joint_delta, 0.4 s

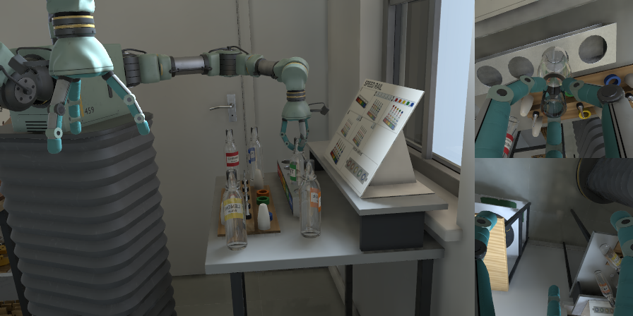R joints -14 133 15 116 -76 83 97, 378 -358 400, 0 0 -100, 0 100 0, 142, tips 0 -82 147, 71 41 147, -71 41 147. L joints 90 51 -98 78 -119 98 -57, 556 383 193, 0 0 -100, 58 -81 0, 22, tips 0 20 146, 18 -10 147, -15 -8 146. Torso joints 448. Base. Camera 828 -875 516, -35 90 -27, 94 34 -7

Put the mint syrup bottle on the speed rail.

R499500500500500500500500 L500500500499500500499511t500506500i505497500m494496500 B500500500
